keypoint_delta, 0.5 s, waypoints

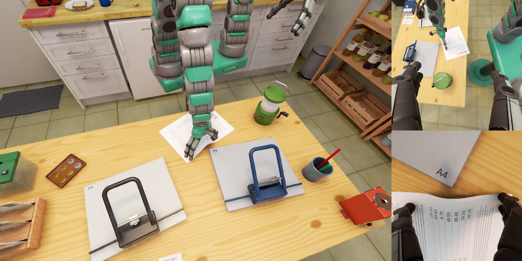R 49 678 411, 9 99 -10, -72 -1 -69, 126, tips 0 -86 138, 12 81 141, -12 86 139. L 309 276 671, -52 81 -25, -31 9 95, 126, tips 0 75 145, 12 -74 147, -12 -74 147. Camera 1487, 2 81 59, 100 -3 0

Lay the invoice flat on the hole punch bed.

R518502491498500501502498497t500506503i500500500m500496502 L500500500
